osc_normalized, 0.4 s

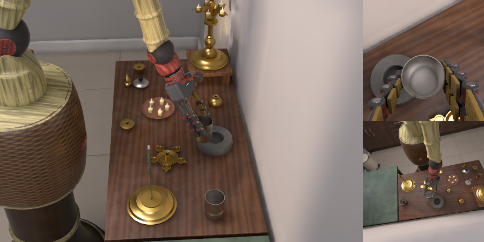R 572 86 914, 49 -21 -85, -38 -92 1, 56. Camera 570 -1106 1980, -4 75 -66, 100 6 1

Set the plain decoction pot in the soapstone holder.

[0.218, 0.285, -0.138, 0.002, 0.009, 0.119, 0.33]
